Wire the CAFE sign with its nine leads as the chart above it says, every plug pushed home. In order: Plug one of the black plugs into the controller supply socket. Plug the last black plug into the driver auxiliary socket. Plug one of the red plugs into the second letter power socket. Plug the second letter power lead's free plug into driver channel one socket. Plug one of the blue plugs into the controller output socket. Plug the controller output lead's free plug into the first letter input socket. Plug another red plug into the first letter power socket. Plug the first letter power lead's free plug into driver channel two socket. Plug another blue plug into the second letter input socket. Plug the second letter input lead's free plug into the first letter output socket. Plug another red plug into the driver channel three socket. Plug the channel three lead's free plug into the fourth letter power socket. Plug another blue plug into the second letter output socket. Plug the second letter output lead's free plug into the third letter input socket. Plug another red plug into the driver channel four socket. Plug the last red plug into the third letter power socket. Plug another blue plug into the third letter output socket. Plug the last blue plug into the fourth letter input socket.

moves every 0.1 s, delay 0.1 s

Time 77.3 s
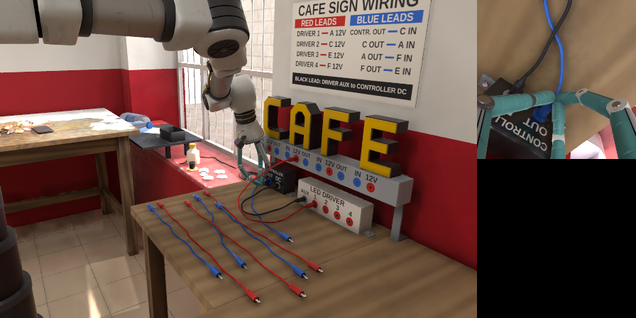C517 R516598514521597514438503578000t500491698i503502699m499504695e490489422

R505497502t500534483m532479480
R499496498t500525489i468481480m522484488
R496496496500501499500t500506497i493495494m502496499
R493494495498500502500t500492501i511506500m486505504
R489491493495500507500t500490501i514507500m483506504
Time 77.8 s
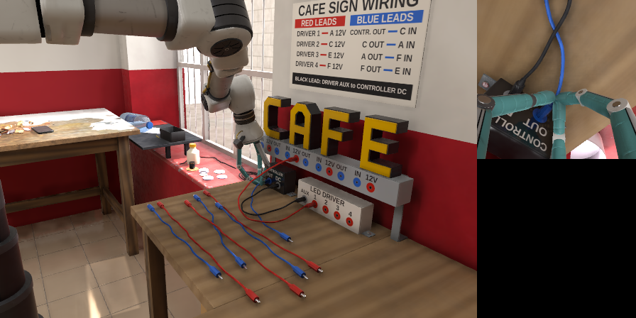C517 R516598514522596514438503579000t500491698i503503699m499504695e491487421

R485489491492500512500t500489502i514507501m485506505e496496506
R487491493493500511500t500496501i506503501m495502502
Ri501500500
Rt500502500i499499500m502499499
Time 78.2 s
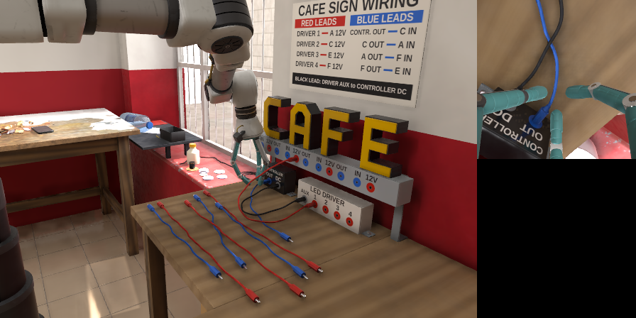C517 R512595511512599507438501578027t500480700i517510700m483510700e490486422

Ri499499500
hold
hold
R491493493500501500500
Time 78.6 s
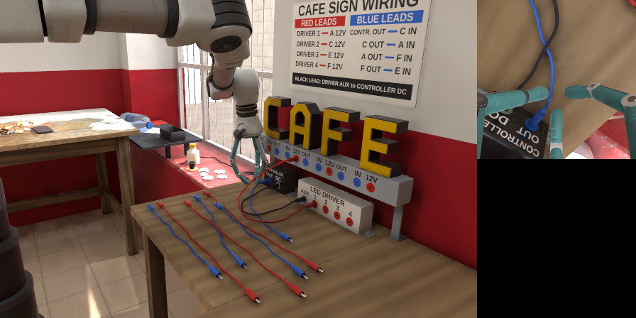C517 R511595511510599507438501578023t500482700i516509700m485509699e490486422

R483486485500503500500
R475476471501512501500
R472470459501522503500
R475469450502531504500
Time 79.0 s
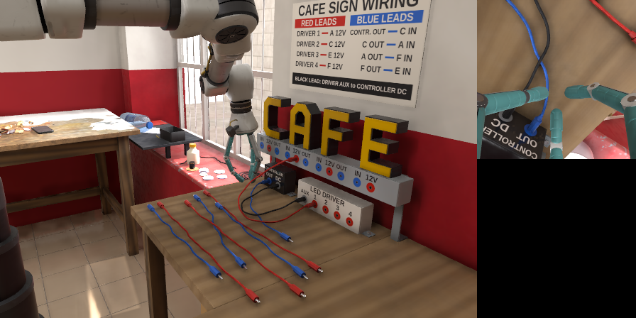C517 R505589503510599506447500585023t500482700i516509700m485509699e494479414

R480471445502536505500e517469451
R488476444501538505500e514474452
R495480445501540505500e511476453
R501485446500541505500
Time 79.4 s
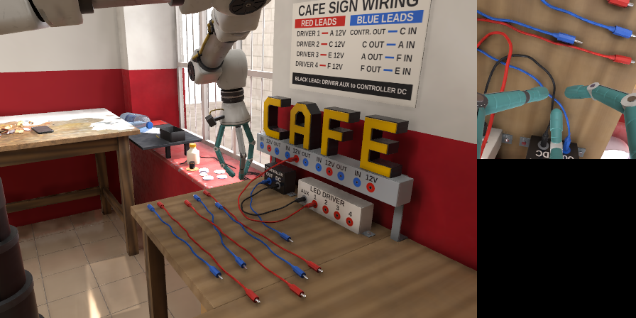C517 R500581485508600505486496599023t500482700i516509700m485509699e499470398

R506488448500541505500
R510491448500541505500
R513495448500541504500
R518499448500541504500e504499452
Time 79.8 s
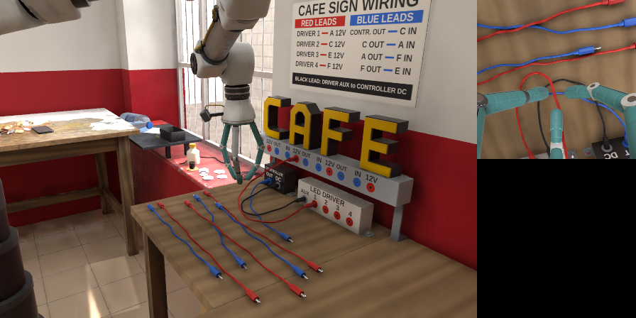C517 R503578468504600503532496595023t500482700i516509700m485509699e502467382

R522504448499540503500e502500456
R528512450499539503500e502509460
R533520455499537503500e503524461
R535529465499531502500e503530471
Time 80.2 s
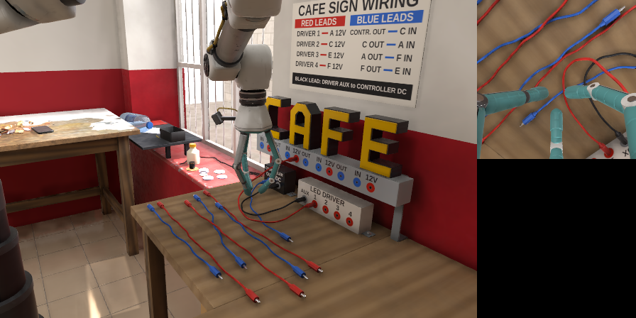C517 R512581451501600501570498571023t500482700i516509700m485509699e503469367

R534534477499524502500
R527533490499514501500
R520526499
R511518502
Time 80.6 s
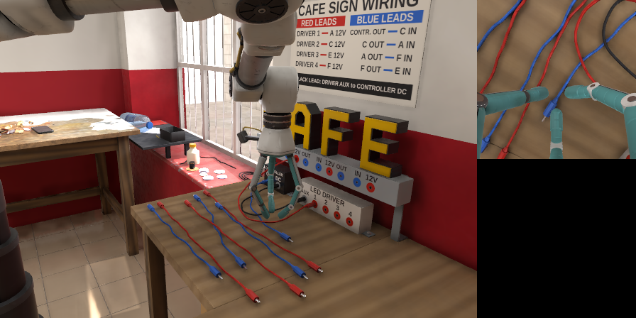C517 R521591445499600500584500555023t500482700i516509700m485509699e504476364

R506511503
R502505502
hold
hold
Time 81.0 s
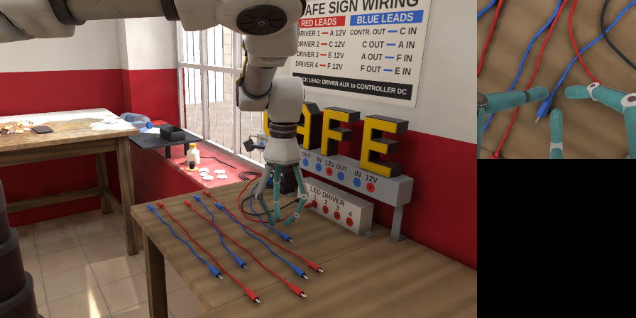C517 R524596446500600500584500554023t500482700i516509700m485509699e504479367

hold
R501505495500502499500
R504511491500503499500
R505515491
R503514495
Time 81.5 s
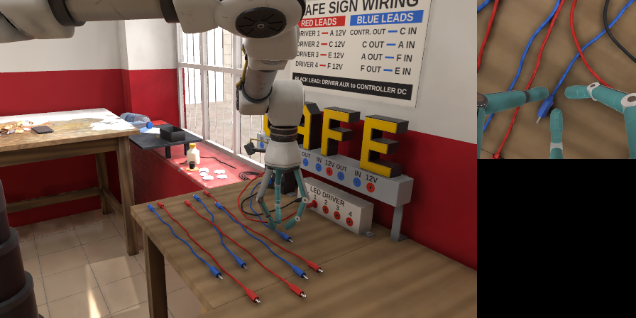C517 R525599444500600500585500552023t500482700i516509700m485509699e504481366

R500511499
R499508500
hold
hold
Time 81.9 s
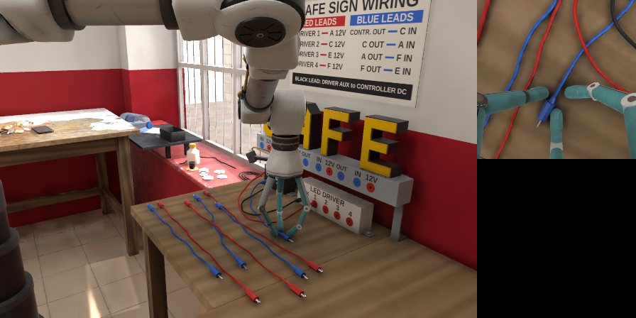C517 R525602443500600500585500552023t500482700i516509699m485509699e504483366

R499500500
hold
Ri499500500
hold
Rt500505500i495498500m504498500
hold
Rt500505500i496498500
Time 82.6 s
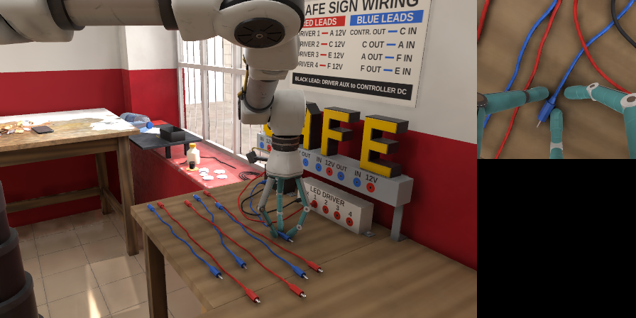C517 R525602443500600500585500552018t500484700i513508700m487508699e504483366

Rt500505500i496497500m504498500
Rt500505500i496497500
Rt500501500i496497500m500499500
Ri496498500m499500500
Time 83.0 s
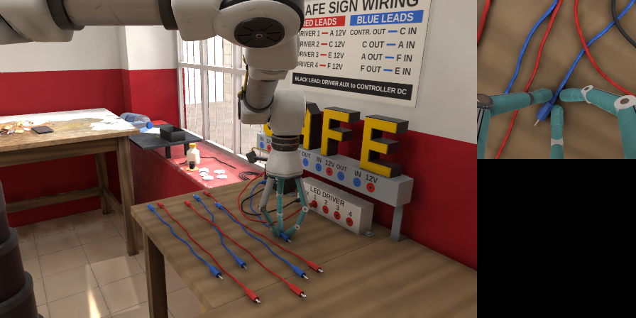C517 R525602443500600500585500552010t500488700i509505700m490507700e504483366

Ri495497500
Ri495497500
Ri495497500
Ri494497500
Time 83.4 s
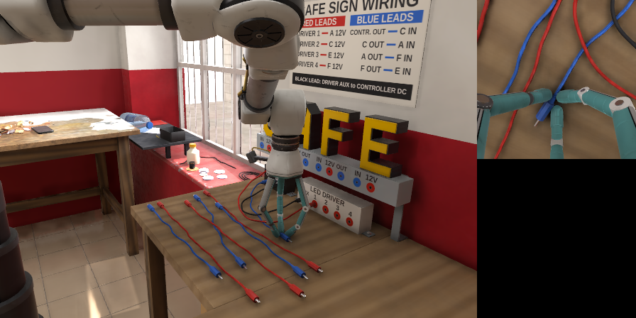C517 R525602443500600500585499552009t500487700i505503700m489507700e504483366

hold
Rt500506498i494496497m506496498
Rt500513495i485491492m515491494
Rt500520492i477487487m523486489
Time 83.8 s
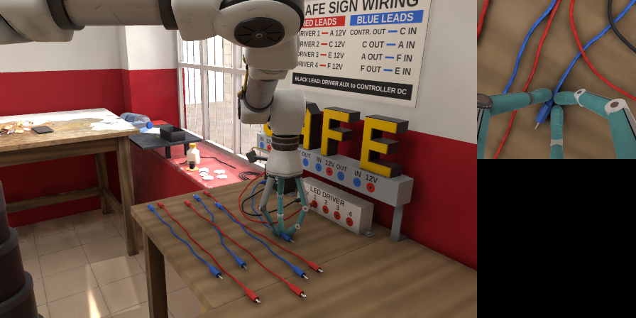C517 R525602444500600501585499552004t500488700i502502700m491506699e504483366

Rt500520492i476486487m520487490
hold
hold
R498493499
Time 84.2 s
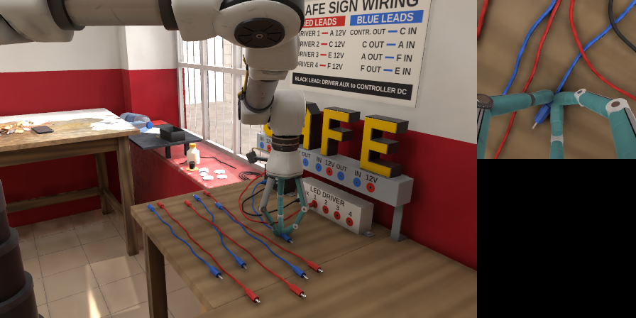C517 R525602443500600500585499552000t500490699i502501699m495503697e504483366

R498484501
R495464507500497500500t500516494i479488489m515491493e499481499
R492446515500492500500t500513495i483490491m511493495
R486438525500483499500
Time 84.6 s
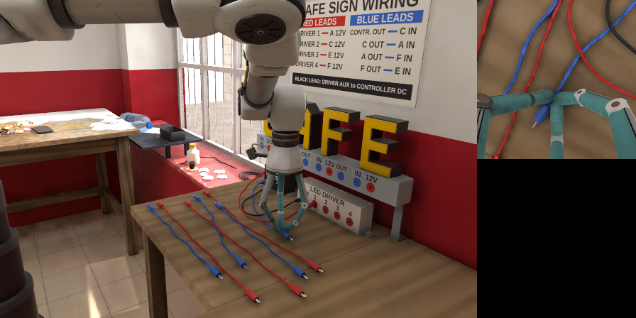C517 R525596444500600500585500553000t500489699i502501699m495503697e504478365

R482441534500474499500
R479450540499467499500e498478526
R478457545499464499500e497480531
R477466547499462499500e497486535
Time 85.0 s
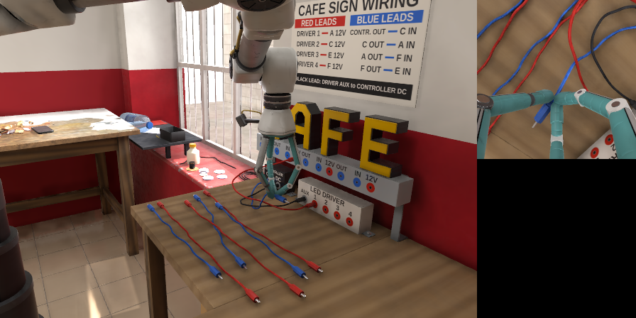C517 R520577455501600501566499575000t500489699i502501699m495503697e503470372

R477472548500462499500e496489537
R477477549500461499500
R478481549500461498500
R477485551500460498500
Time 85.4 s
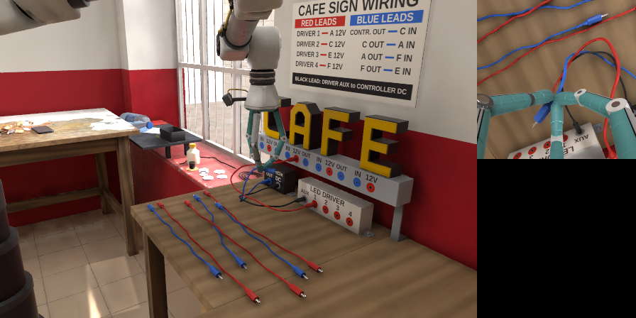C517 R513568471502600501528498596000t500489699i502501699m495503697e501466385

R478488552500461498500
R478491554500461498500e490505547
R479494556499462498500e486505551
R480498560499463498500e482508555
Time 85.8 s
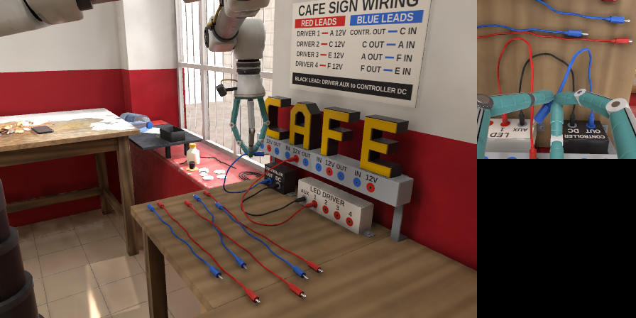C517 R506565488504600502483499599000t500489699i502501699m495503697e498467400

R481501563500465498500e479513558
R486506561500472498500
R491509555500479499500
R498511543500488499500
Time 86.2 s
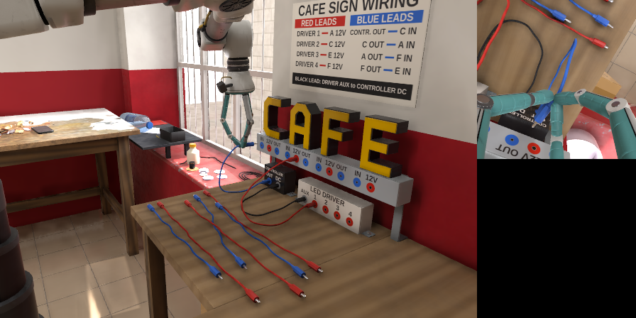C517 R501566508504600502448500586000t500489699i502501699m495503697e491472419

R503511531
R506509519
R505507510i483490492
R503503504
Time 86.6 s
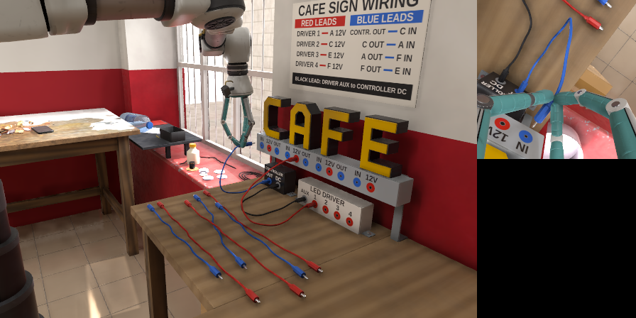C517 R502569519504600502442501581000t500489699i502501699m495503697e486477428

hold
hold
hold
R504499502500499500500
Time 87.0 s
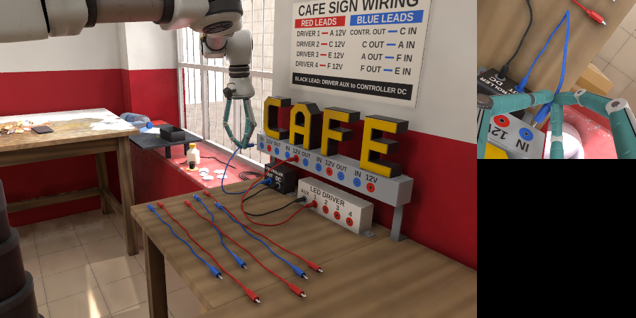C517 R503570519505600503442501581000t500489699i502501699m495503697e486478428

R508499503500498500500
R510501505
R508502505
R505503506
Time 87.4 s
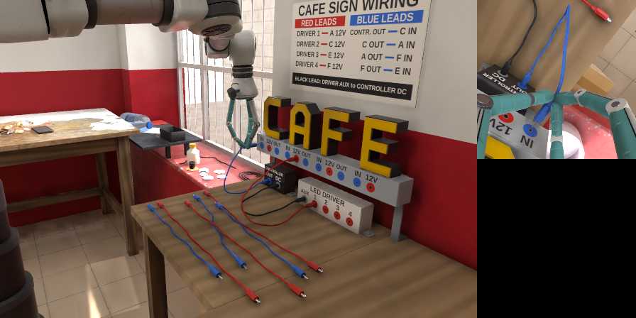C517 R506571521504600503440500580000t500489699i502501699m495503697e485480430

R504503505
R502502504501500498500
R502500503502500497500
R502498502503500496500e502497498
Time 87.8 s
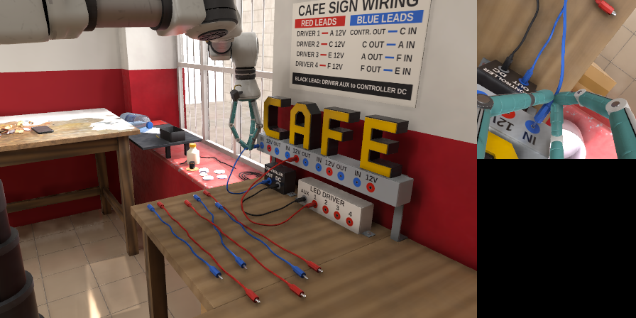C517 R507572522506600503440501580000t500489699i502501699m495503697e484481431

R502497502503500496500
hold
Rt500515495i481489490m514491494
Rt500517494i478487489m516490493
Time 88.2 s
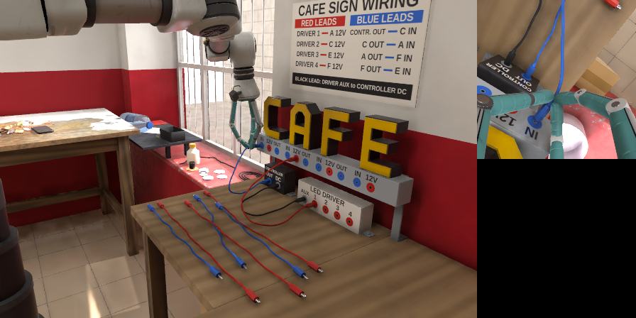C517 R508571523509599506440501580000t500489699i502501699m495503697e485479430

Rt500519493i476486487m519489491
R500498500
hold
R501498501501500499500t500528487i465480478m529483483
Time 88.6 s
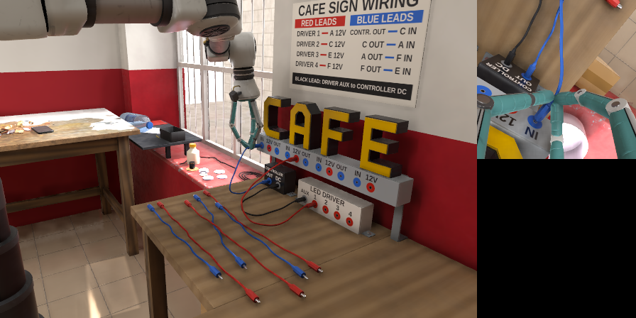C517 R508571523509599506440500580000t500490699i502501699m495503697e485479430

R502498501501500497500t500534483i458476471m536478477
R503498502502500496500t500535483m537478477
R504498502503500495500i457475470
R506498503503500495500
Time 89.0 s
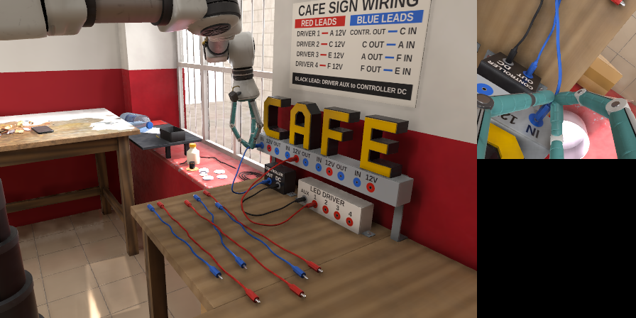C517 R509571523512599508440501580000t500490698i502501699m498502696e485479429

R508498504503500495500
R508498505503500495500
R509498505503500495500
R508497505503500495500
